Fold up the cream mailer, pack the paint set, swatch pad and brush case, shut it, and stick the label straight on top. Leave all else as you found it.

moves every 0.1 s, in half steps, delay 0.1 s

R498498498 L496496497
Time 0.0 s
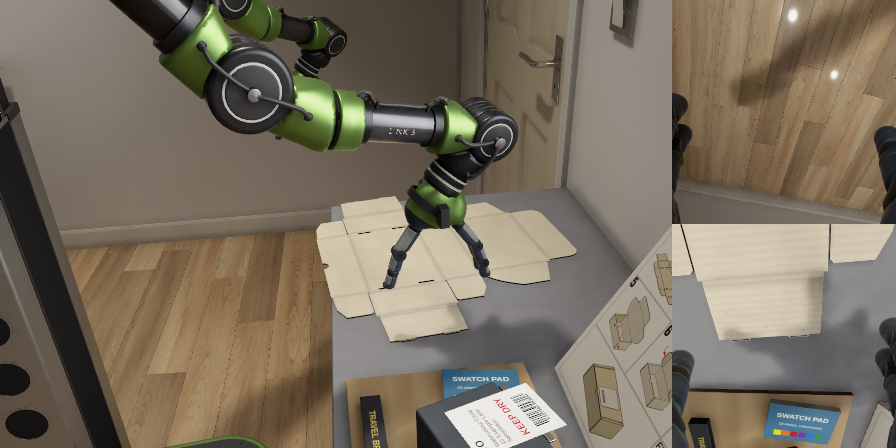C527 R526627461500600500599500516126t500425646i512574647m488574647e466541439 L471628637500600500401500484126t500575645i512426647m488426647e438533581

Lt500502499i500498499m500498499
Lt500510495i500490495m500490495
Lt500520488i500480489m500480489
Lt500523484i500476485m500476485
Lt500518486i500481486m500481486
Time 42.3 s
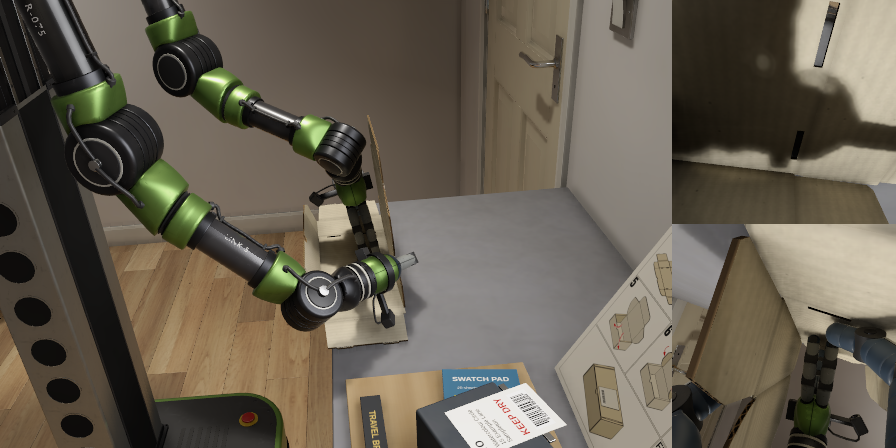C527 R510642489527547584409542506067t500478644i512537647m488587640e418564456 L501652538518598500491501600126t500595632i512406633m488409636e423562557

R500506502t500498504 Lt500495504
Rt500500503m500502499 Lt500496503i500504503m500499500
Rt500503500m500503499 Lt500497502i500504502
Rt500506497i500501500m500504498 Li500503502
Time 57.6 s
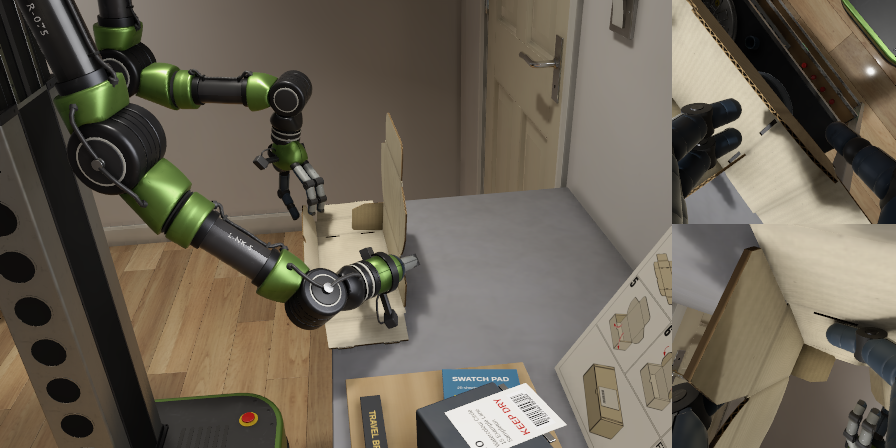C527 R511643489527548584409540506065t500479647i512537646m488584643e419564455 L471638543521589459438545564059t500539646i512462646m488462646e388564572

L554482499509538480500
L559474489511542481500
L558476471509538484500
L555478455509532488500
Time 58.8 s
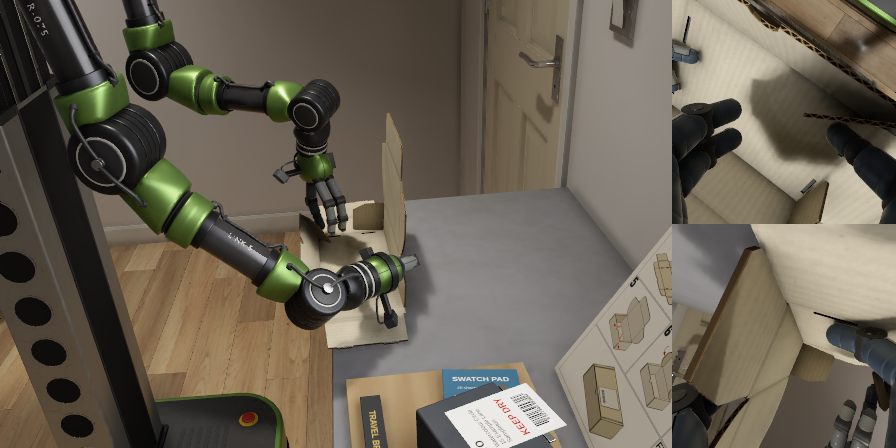C527 R511643489527548584409540506065t500479647i512537646m488584643e419564456 L482637524514594469455534583059t500539645i512462646m488462646e407565566

hold
L498496500
L500472502
L502444508500500498500t500501500
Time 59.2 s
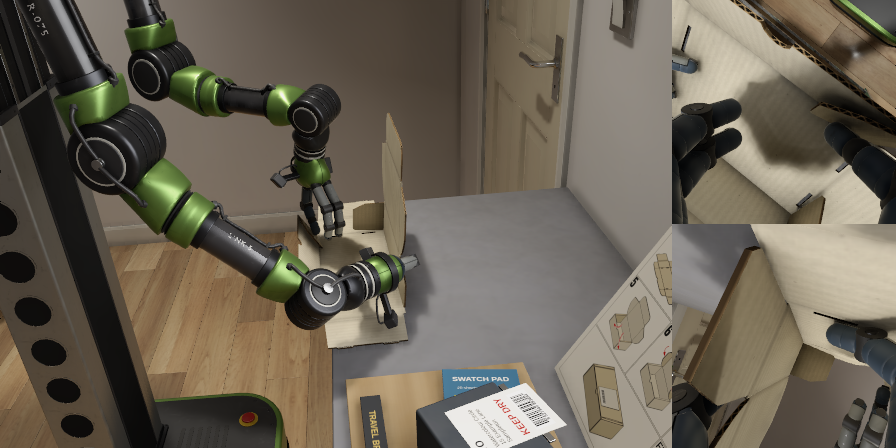C527 R511643489527548584409540506065t500479647i512537646m488584643e419564455 L481638523512595470452532581058t500538645i512462646m488462646e408565566

L499428520502502492500t500501501
L490430535507506486500
L477454555513510477500t500501500
L466478570520512471500t500501500
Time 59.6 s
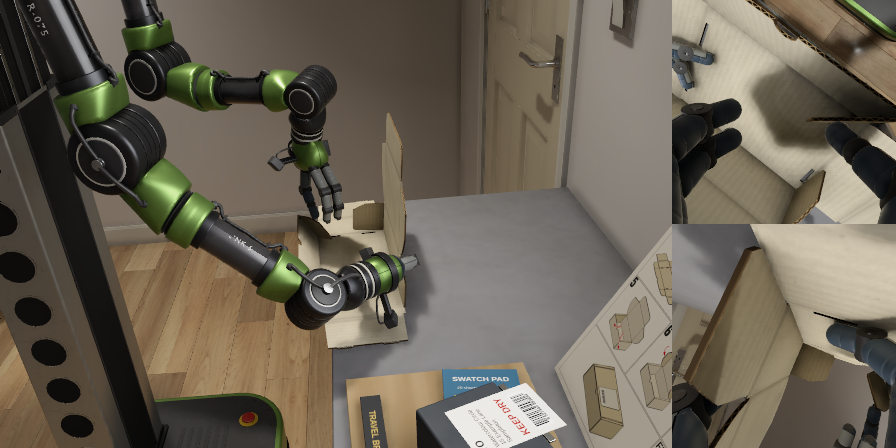C527 R511643489527548584409540506065t500479647i512537646m488584643e419564455 L481628525515594470454533582059t500538646i512462646m488462646e405565567

L457498580522514465500
L455506584522516461500
L455508586522516459500
L455508586522516459500
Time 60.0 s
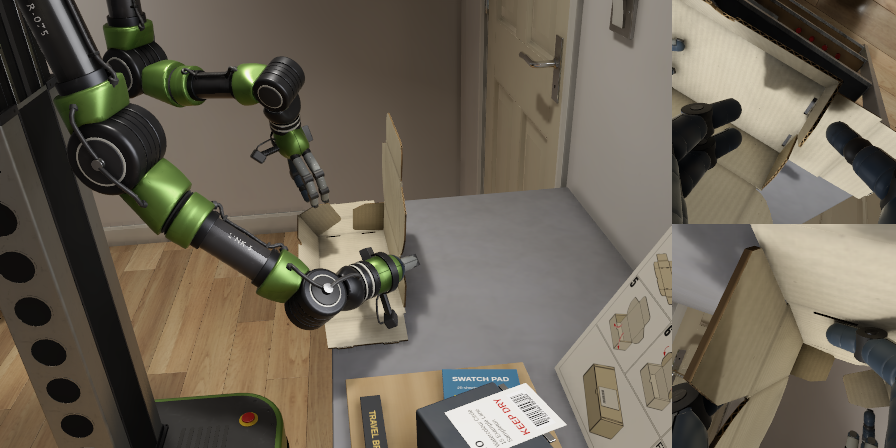C527 R511643489527548584409540506065t500479647i512537646m488584643e419564455 L475626537529593479466531589060t500539646i512462646m488462646e390564575

L455508584522516459500
L457512584524516461500
L464532578524514461500
L470554570526512461500
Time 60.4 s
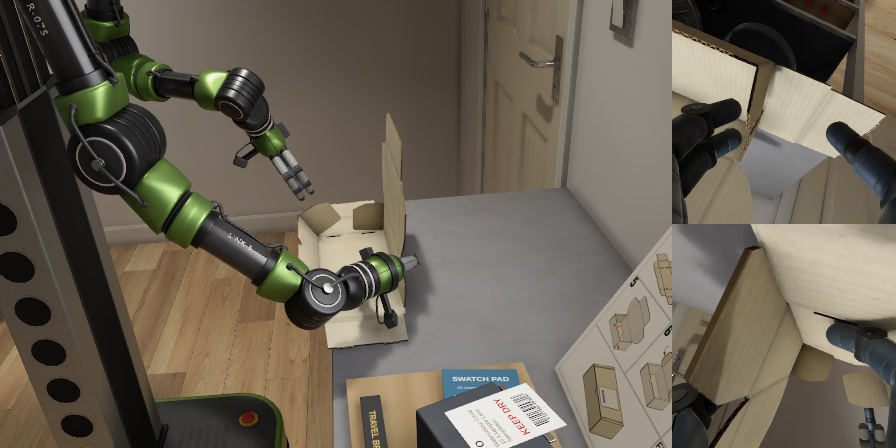C527 R511643489527548584409540506065t500479647i512537646m488584643e419564455 L469627551548587487480525595060t500539646i512462646m488462646e373559586

L476574565528510462500
L480582563528508464500
R496508502 L480584563528508464500
L480584563528508464500
